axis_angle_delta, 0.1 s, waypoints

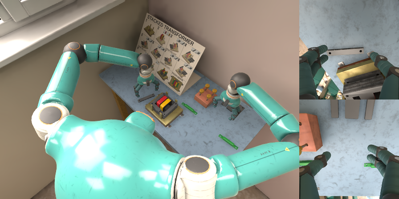R 450 -312 74, -1 0 -100, -38 -93 0, 78, tips 0 -48 145, 12 47 147, -12 47 147. L 448 101 50, -1 2 -100, 62 -79 -2, 91, tips 0 54 146, 12 -53 147, -12 -54 147. Base. Camera -96 -183 916, 48 24 -84, 37 -93 -6

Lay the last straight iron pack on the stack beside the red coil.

right position: 0.0 0.1 0.0; rotation: -0.55 -0.07 0.83 0.3; gripper: 7.8; thumb: 0.0 0.0 0.0; index: 0.0 0.0 0.0
left position: -0.5 0.8 0.1; gripper: 9.1; thumb: 0.0 0.0 0.0; index: 0.0 0.0 0.0; middle: 0.0 0.0 0.0
